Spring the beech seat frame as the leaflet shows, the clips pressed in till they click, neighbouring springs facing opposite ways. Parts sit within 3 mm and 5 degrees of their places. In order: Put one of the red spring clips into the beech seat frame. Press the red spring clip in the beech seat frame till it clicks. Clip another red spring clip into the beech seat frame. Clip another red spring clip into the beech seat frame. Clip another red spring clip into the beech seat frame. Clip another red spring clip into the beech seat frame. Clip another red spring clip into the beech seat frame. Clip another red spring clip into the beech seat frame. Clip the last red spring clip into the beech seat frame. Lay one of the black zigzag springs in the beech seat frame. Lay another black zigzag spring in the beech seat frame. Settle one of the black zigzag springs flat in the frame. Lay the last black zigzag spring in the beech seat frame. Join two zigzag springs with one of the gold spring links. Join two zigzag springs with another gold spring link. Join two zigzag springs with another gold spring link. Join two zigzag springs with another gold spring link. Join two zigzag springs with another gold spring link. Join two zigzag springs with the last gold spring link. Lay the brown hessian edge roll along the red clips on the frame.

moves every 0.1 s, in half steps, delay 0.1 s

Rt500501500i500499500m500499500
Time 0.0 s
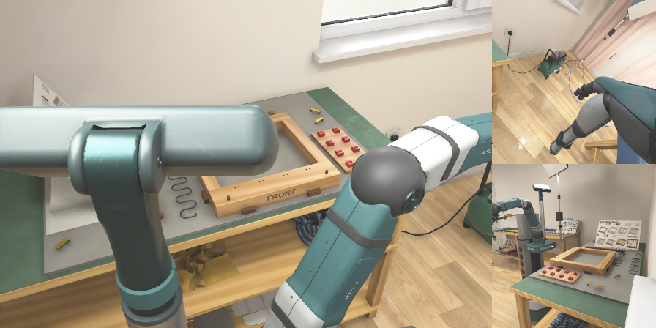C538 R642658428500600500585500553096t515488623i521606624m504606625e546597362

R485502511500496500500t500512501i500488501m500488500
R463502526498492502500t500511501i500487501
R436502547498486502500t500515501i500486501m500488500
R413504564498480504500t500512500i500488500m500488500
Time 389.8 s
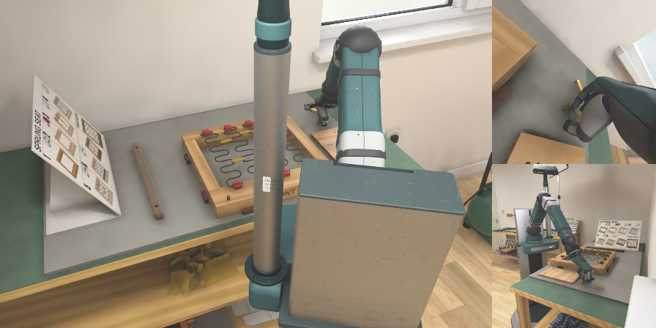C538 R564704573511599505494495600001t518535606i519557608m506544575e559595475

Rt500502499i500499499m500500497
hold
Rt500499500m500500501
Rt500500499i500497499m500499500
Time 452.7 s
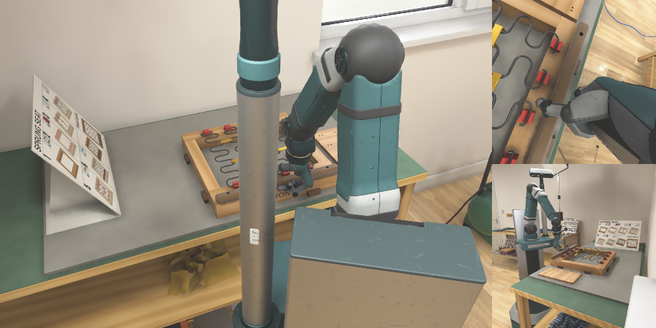C538 R520691466439579505579561501005t573520610i520538613m505540564e544568401

R500422502
R500410500
R498408500
R500416500
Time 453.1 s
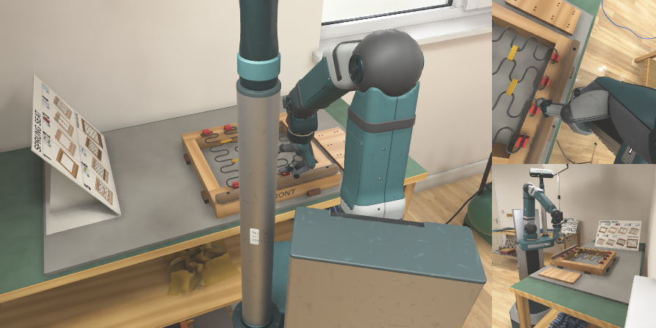C538 R520675466439579505579561501005t573520610i520538613m505540564e547566390

R500434500
R498452500
R498474500
hold
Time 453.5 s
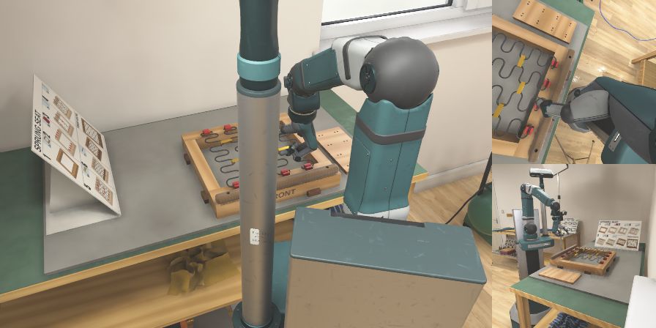C538 R520662466439579505579561501005t573520610i520538613m505540564e549566381

hold
hold
hold
hold
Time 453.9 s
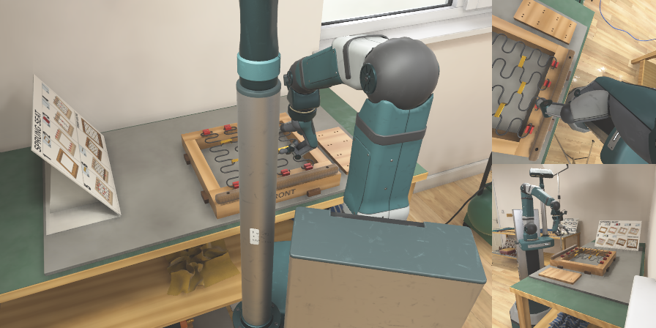C538 R520662466439579505579561501005t573520610i520538613m505540564e549566381

hold
hold
hold
hold
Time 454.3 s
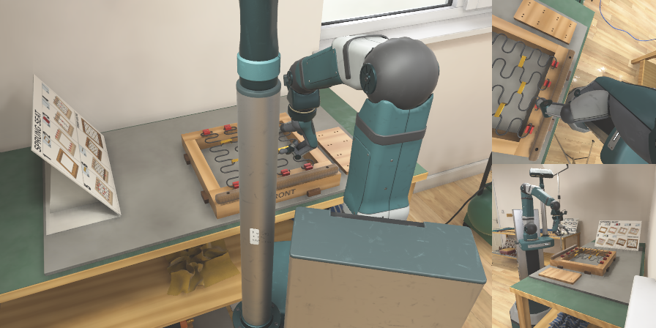C538 R520662466439579505579561501005t573520610i520538613m505540564e549566381

done
